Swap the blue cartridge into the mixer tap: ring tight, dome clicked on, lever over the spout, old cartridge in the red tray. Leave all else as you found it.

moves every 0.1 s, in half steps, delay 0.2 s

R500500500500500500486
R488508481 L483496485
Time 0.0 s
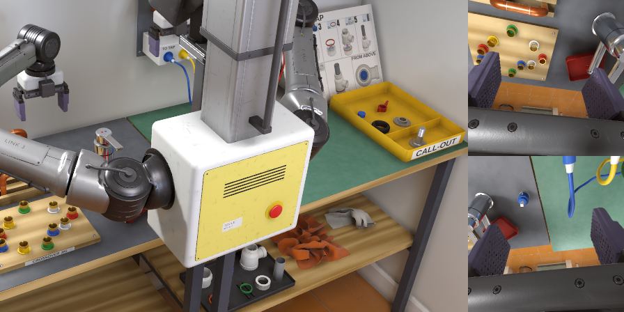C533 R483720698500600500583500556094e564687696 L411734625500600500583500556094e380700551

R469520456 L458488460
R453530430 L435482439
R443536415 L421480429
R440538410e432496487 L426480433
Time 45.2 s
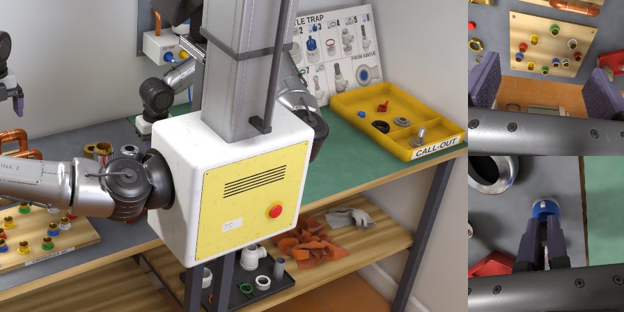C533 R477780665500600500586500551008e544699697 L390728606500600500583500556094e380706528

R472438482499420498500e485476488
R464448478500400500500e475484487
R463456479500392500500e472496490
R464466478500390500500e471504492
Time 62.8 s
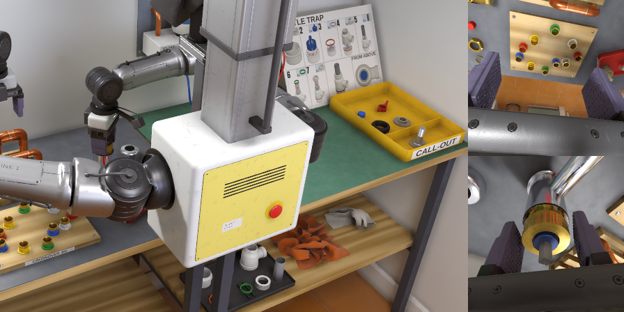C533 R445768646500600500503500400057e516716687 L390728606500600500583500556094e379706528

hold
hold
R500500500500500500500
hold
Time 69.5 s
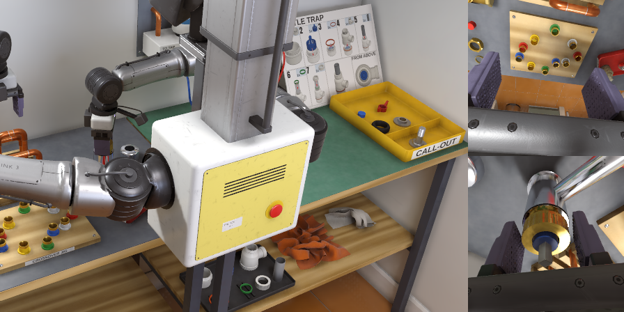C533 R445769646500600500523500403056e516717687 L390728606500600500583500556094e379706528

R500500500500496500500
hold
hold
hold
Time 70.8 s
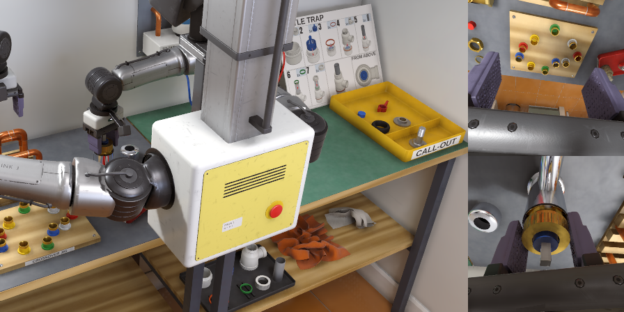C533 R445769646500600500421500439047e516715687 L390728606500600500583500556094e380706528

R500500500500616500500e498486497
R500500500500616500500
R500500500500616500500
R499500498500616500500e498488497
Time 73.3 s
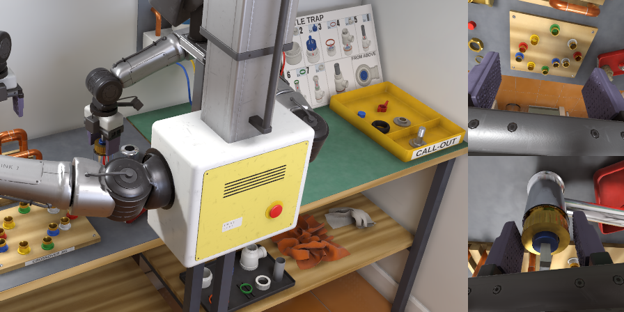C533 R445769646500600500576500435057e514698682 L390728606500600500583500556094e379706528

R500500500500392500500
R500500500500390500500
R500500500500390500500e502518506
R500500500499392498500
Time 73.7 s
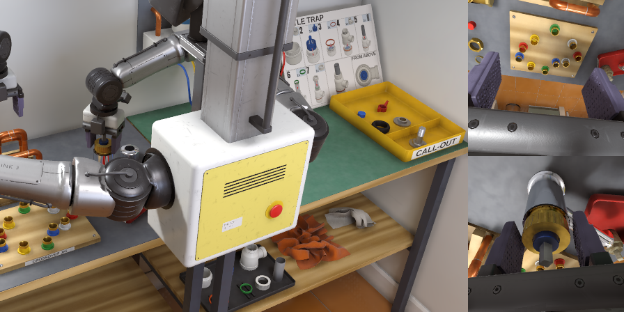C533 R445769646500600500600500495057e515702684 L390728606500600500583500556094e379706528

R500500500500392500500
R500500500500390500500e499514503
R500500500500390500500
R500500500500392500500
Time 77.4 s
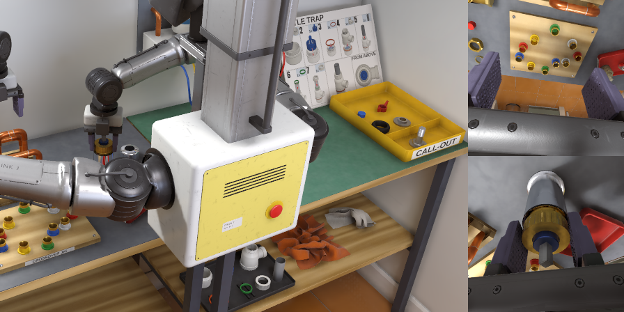C533 R445769646500600500600500499047e515702684 L390728606500600500583500556094e379706528

R500498500500554500500
R500500500500552500500
R500500500500534500500
hold
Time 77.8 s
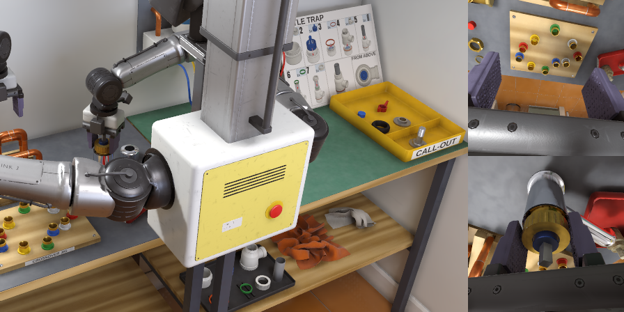C533 R445769646500600500592500462047e515700683 L390728606500600500583500556094e379706528

hold
R500500500500502500515
hold
hold
hold
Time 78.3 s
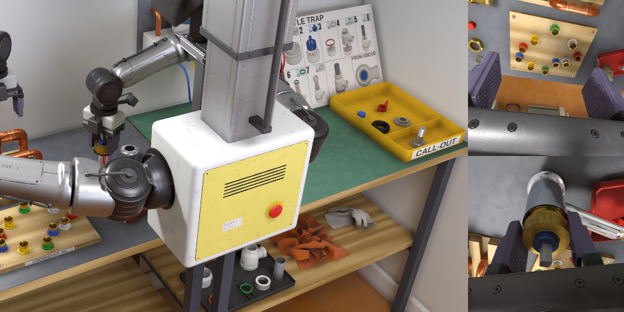C533 R445769646500600500589500454046e515700683 L390728606500600500583500556094e379706528

hold
hold
R500494500
R500468500
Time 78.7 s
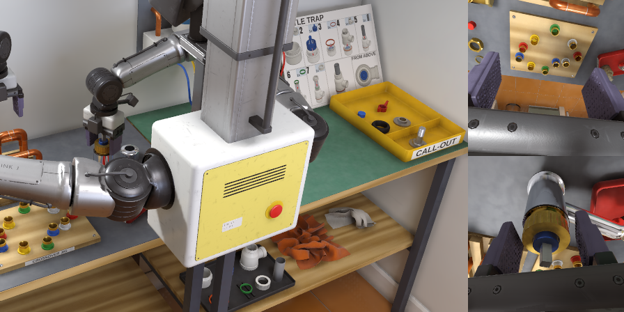C533 R445769646500600500588500453061e515700683 L390728606500600500583500556094e379706528

R500442500e510462494
R503438505500496500500
R509450513500488500500
R520482535500468500500
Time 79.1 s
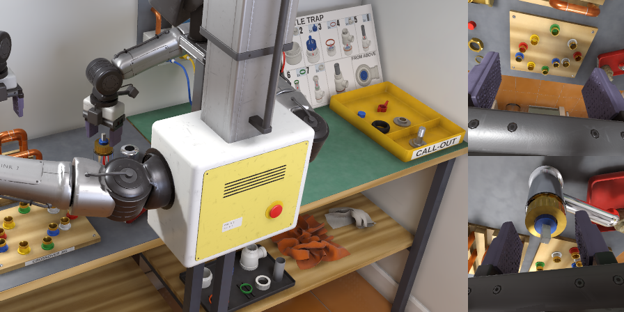C533 R446759647500600500589500454061e517694683 L390728606500600500583500556094e379706528

R534516557500446500512
R543544570499432498500
R546560575502424499500e553546542
R543576570502418499500e550550537
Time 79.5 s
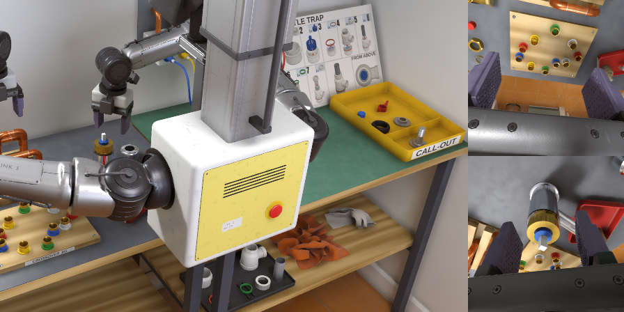C533 R452761658500600500599500489061e526698690 L390728606500600500583500556094e379706528

R537582562500418500500e541556531
R526576540500432500500e525550520
R513560520500450500500
R503534505500472500500
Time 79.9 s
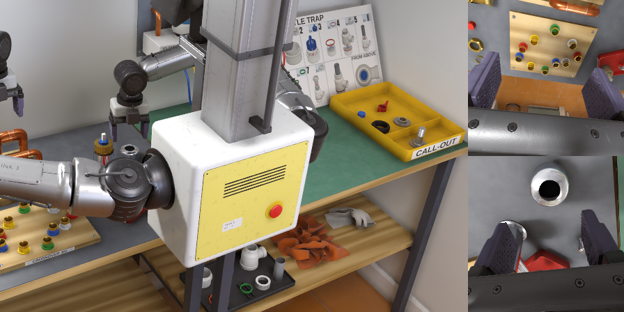C533 R460778671500600500589500545073e535709696 L390728606500600500583500556094e379706528

hold
hold
hold
R500500500
R499504503
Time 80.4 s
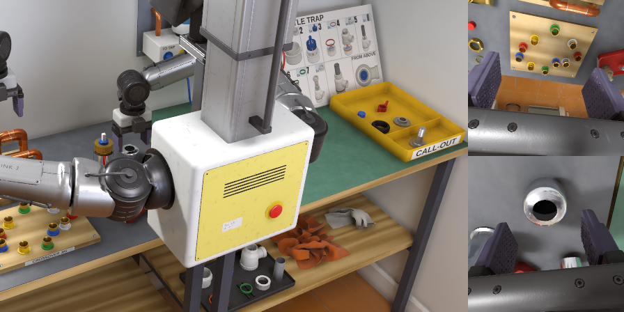C533 R461782671500600500583500556073e535712697 L390728606500600500583500556094e380706528

R493526512
R489548516
R491552513
R498544504
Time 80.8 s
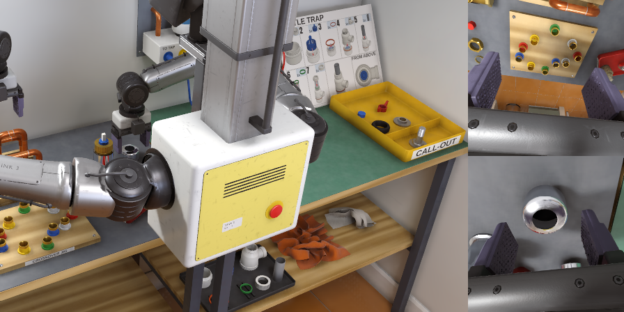C533 R460787674500600500583500556073e534716697 L390728606500600500583500556094e379706528

R500526500
hold
hold
R500500500500500500466
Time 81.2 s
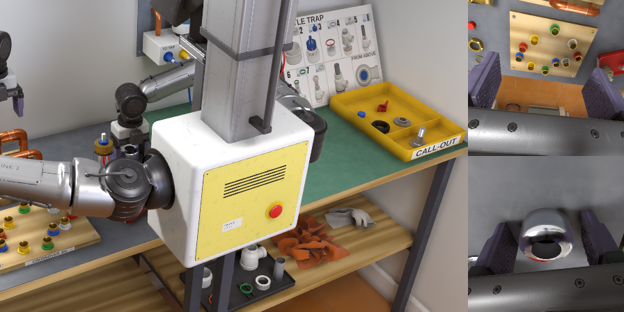C533 R459794674500600500583500556073e533720697 L390728606500600500583500556094e379706528

hold
hold
hold
hold
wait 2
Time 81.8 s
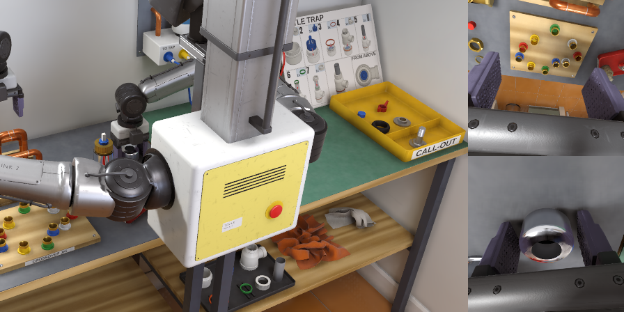C533 R459794674500600500583500556056e533720697 L390728606500600500583500556094e380706528

hold
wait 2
R500470500e502474499
R500438500
R499422498
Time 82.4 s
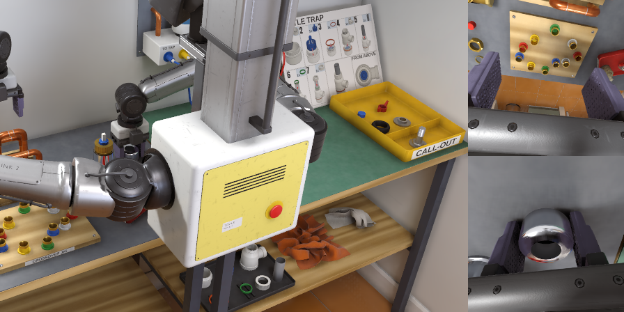C533 R459793674500600500583500556052e533718696 L390728606500600500583500556094e380706528

R498420494
R492416484
R485416474
R476422456e474448478
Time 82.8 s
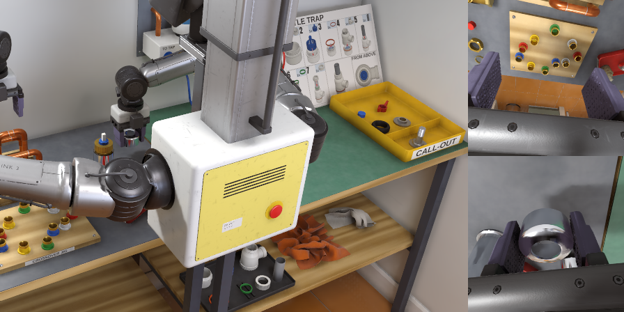C533 R459776673500600500583500556052e534708696 L390728606500600500583500556094e380706528

R469428441e464452473
R462442427e453464468
R460456419e446474464
R463476424e446484464
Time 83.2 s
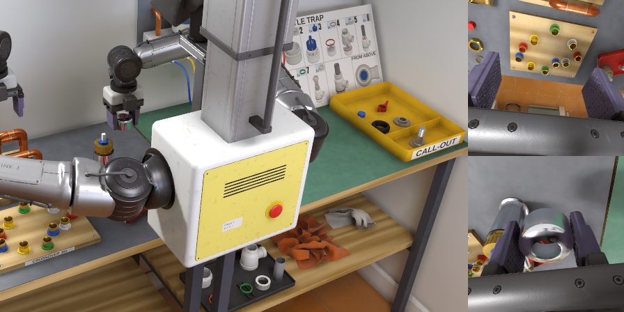C533 R453759662500600500583500556052e527698690 L390728606500600500583500556094e379706528

R470496438e454494470
R482522464
R493542485
R498544497
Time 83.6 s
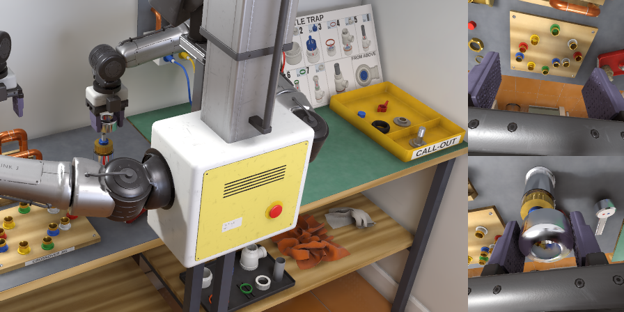C533 R446755647500600500583500556052e517697684 L390728606500600500583500556094e379706528

R500534500
R500516500
R500504500
hold
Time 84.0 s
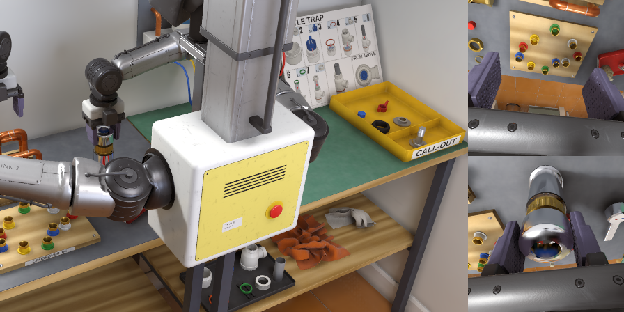C533 R445764646500600500583500556052e516701685 L390728606500600500583500556094e380706528

hold
R501504502
R501508502
R500510500
R500510500
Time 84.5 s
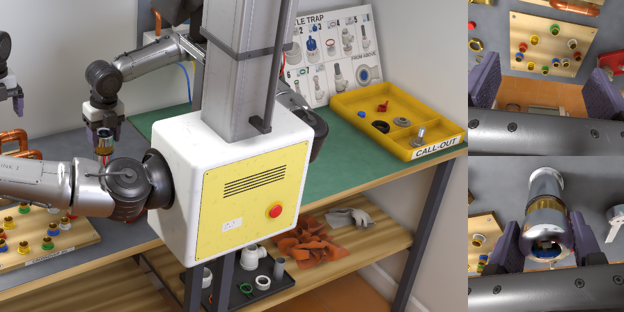C533 R445764647500600500583500556052e516702685 L390728606500600500583500556094e379706528

R500512500
R500512500
R500510500
R500510500
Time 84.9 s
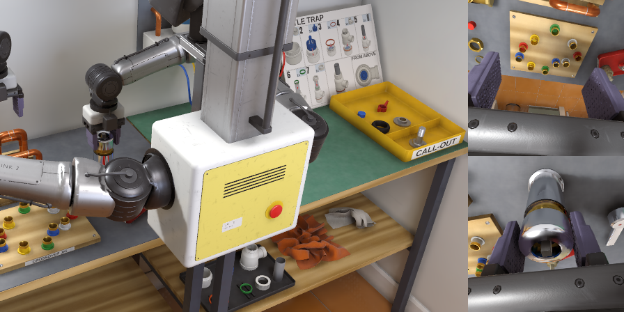C533 R445767646500600500583500556052e515703685 L390728606500600500583500556094e379706528

R500512500
R500510500
R500506500
hold
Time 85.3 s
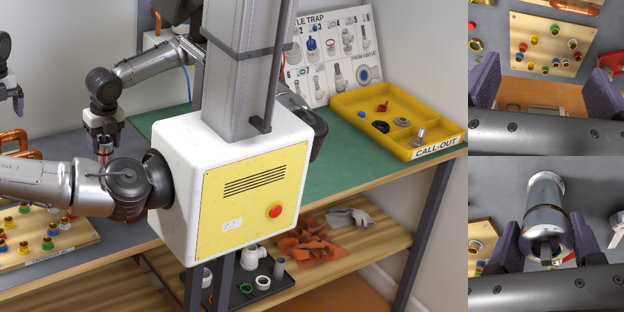C533 R445769647500600500583500556052e515705685 L390728606500600500583500556094e379706528

hold
hold
R500508500
R500514500
R500518500
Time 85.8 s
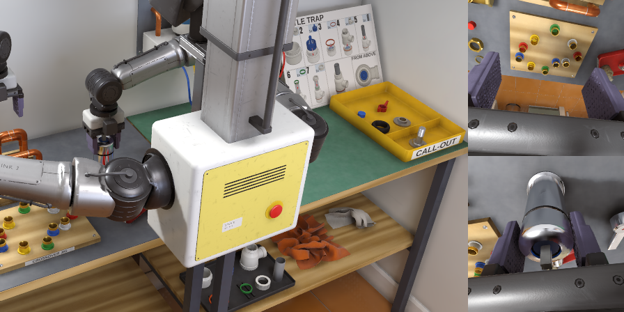C533 R445770647500600500583500556052e515705685 L390728606500600500583500556094e380706528

R500522500
hold
R500520500
R500510500
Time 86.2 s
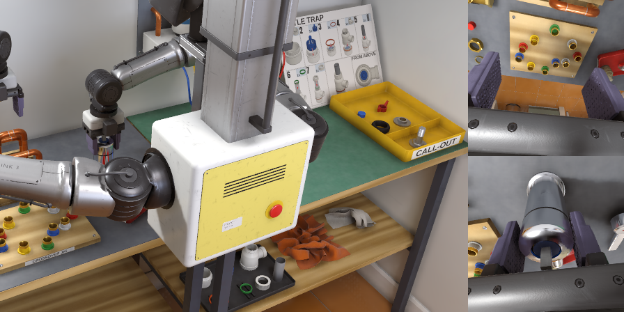C533 R445770647500600500583500556052e515705685 L390728606500600500583500556094e379706528

R500500500e502492499
R500498500
hold
hold
hold
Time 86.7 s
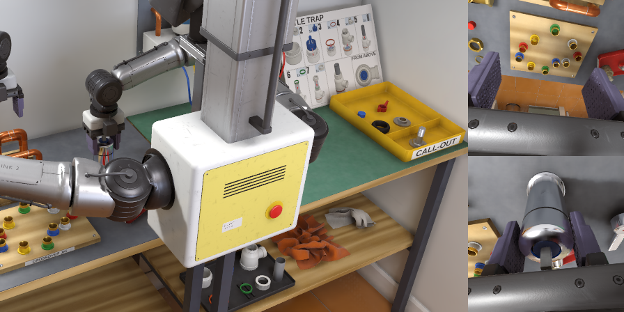C533 R445770647500600500583500556052e515705685 L390728606500600500583500556094e379706528

R500498500500500500512
hold
hold
hold
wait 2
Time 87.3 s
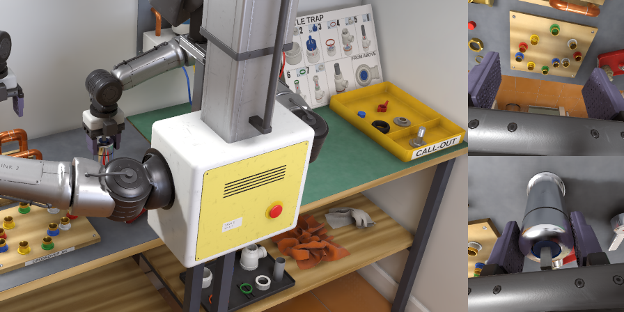C533 R445770646500600500583500556062e515704685 L390728606500600500583500556094e379706528

R500484500501500502500
R498454501505500504500
R501436502509500506500
R506434501509500506500
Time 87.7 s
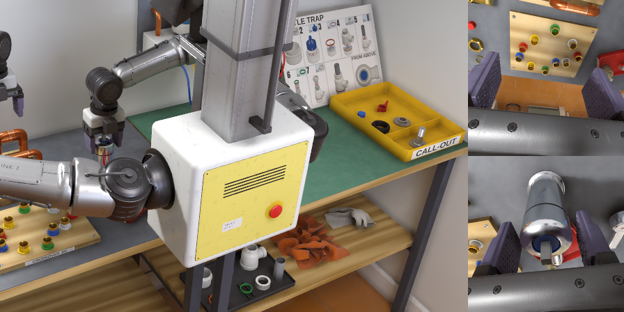C533 R445765647499600502583500556064e516702685 L390728606500600500583500556094e380706528

R525452503510500505500
R553478502512500507500
R579506501513500509500e556470521
R595524501513500509500
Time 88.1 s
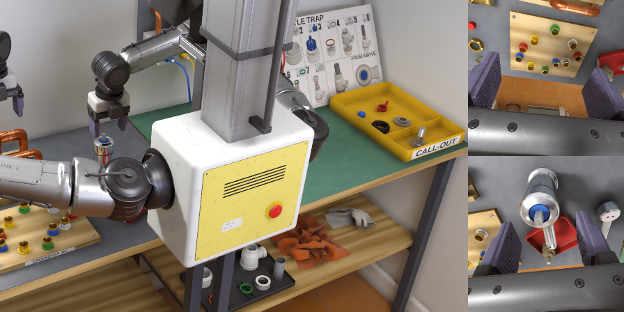C533 R451755647494599510583500556064e522693686 L389728606500600500583500556094e379706528

R602536499513500509500
R600546500514500510500
R591560501515500509500
R575576502515502509500
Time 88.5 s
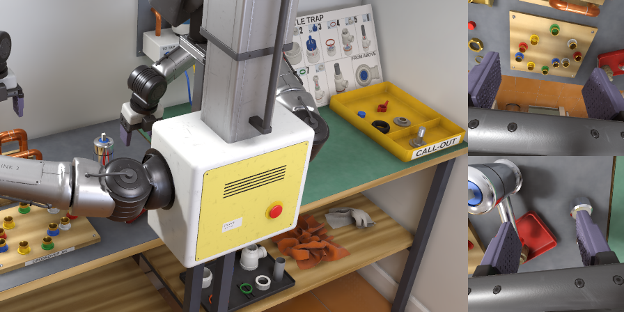C533 R473763647486597520583500556064e535691691 L390728606500600500583500556094e380706528

R550578501513502509500
R526566500509500506500e483540506
R509544499507500503500
R502518499
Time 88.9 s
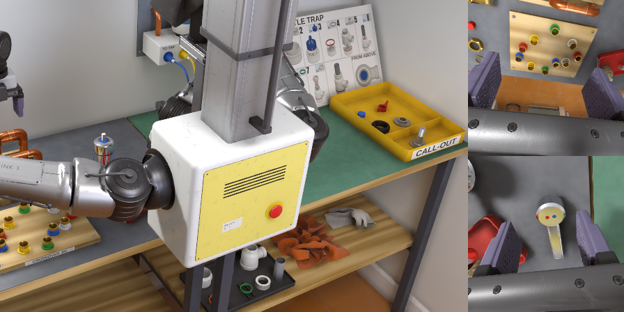C533 R485778647480593529583500556064e535699694 L390728606500600500583500556094e380706528

R500504500
hold
hold
R493524512500498500500
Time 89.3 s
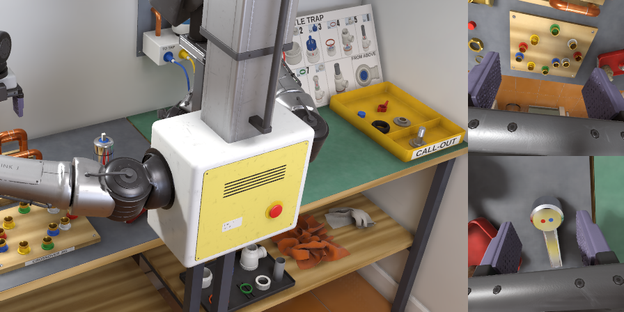C533 R485781647480593531583500555064e534701694 L390728606500600500583500556094e379706528

R489546519
R491550513
R498540504
R500522500
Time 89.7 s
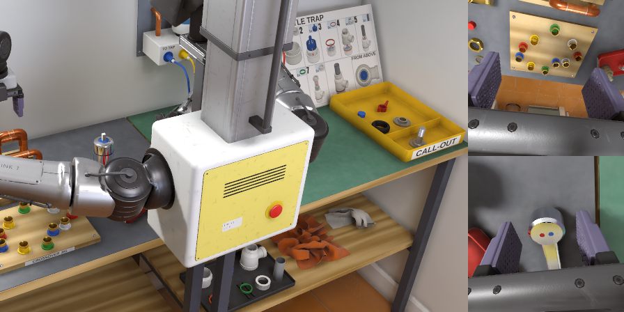C533 R483789650480593531583500556064e533707695 L390728606500600500583500556094e379706528

hold
hold
R500500500500500500466
hold
hold
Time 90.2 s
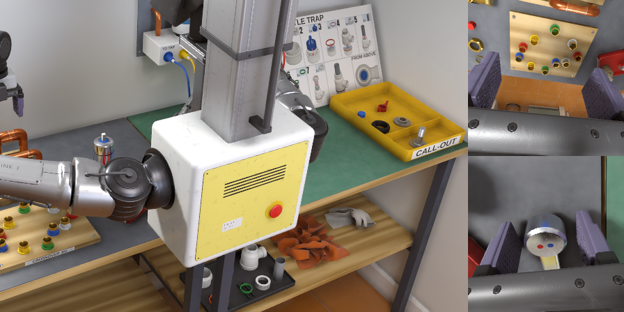C533 R483791650479593531583500556064e532709695 L390728606500600500583500556094e379706528

hold
hold
hold
hold
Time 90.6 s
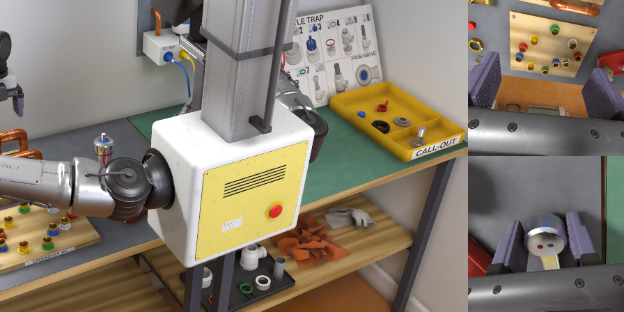C533 R483791650479593531583500556041e532709695 L390728606500600500583500556094e379706528

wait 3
R496468498495500496500e508466497
R489436498491500494500e515442493
R473422498488500493500e512438490
R455420496487500491500
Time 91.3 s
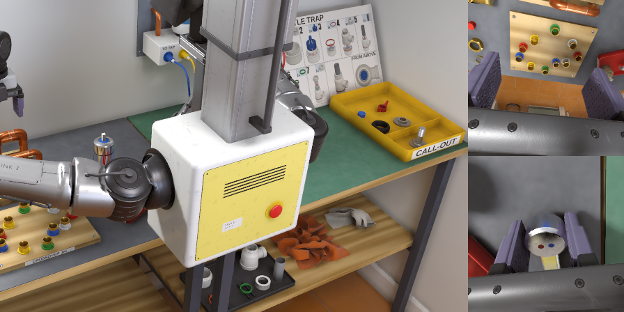C533 R483787649481594529583500556041e534703695 L390728606500600500583500556094e380706528

R437422495486500490500
R425426494485500491500
R417428494485500491500
R416430495486500490500
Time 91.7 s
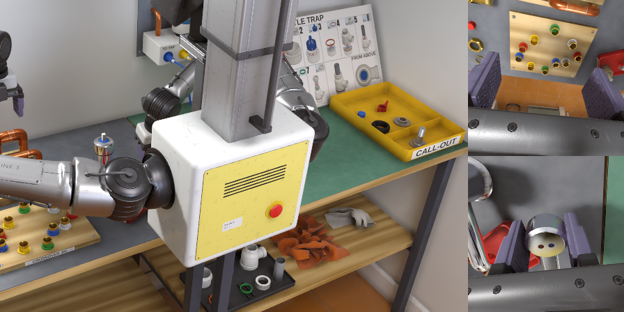C533 R472770649488597519583500556041e532693691 L390728606500600500583500556094e379706528

R416436495486500490500
R420444494485500491500
R436470493486500493500
R456498495488500493500
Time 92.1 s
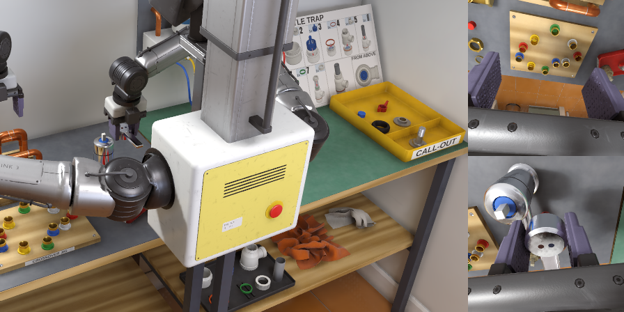C533 R453755647496600508583499556041e522692685 L390728606500600500583500556094e379706528

R480520499494500494500
R493526500e492510498
R500518500
hold
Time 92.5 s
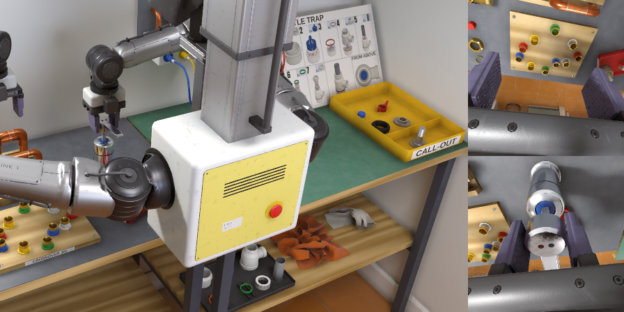C533 R445755647500600500583499556041e517696683 L390728606500600500583500556094e379706528

hold
hold
R500502500
R500506500
R500510500
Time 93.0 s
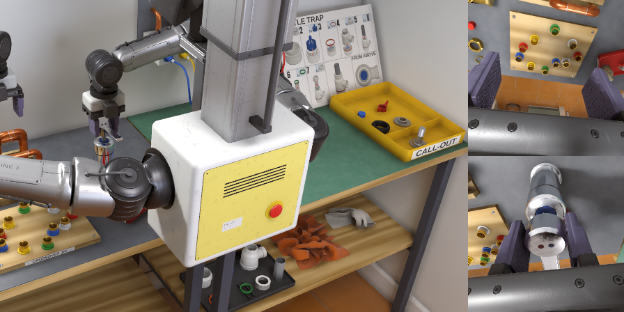C533 R445757647500600501583499556041e517696683 L390728606500600500583500556094e379706528

R500510500
R500510500
R500510500
R500512500
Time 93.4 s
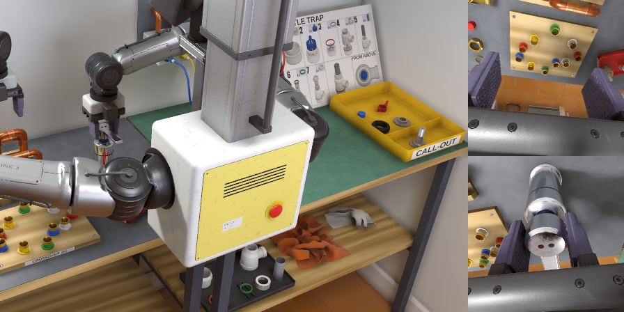C533 R445759647500600501583499556041e516697684 L390728606500600500583500556094e379706528

R500512500
R500510500
R500510500
R500510500
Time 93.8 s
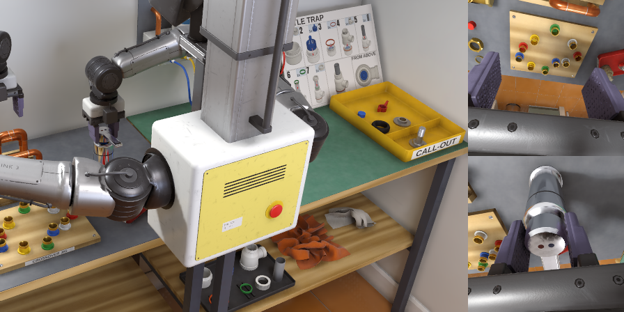C533 R445762647500600501583499556041e516698684 L390728606500600500583500556094e379706528

hold
hold
R500500500
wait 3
R500500500500500500523
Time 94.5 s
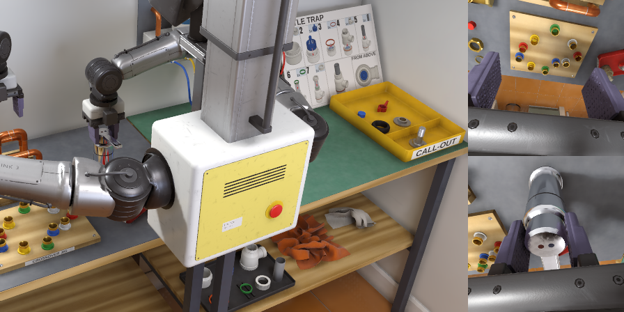C533 R445762647500600501583499556041e516699684 L390728606500600500583500556094e379706528

hold
hold
hold
hold
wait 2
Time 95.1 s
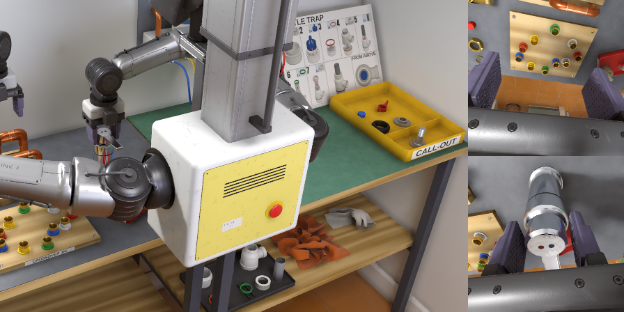C533 R445762647500600501583499556060e516699684 L390728606500600500583500556094e379706528

hold
R500494500
R500474500
R502452499
R504434495
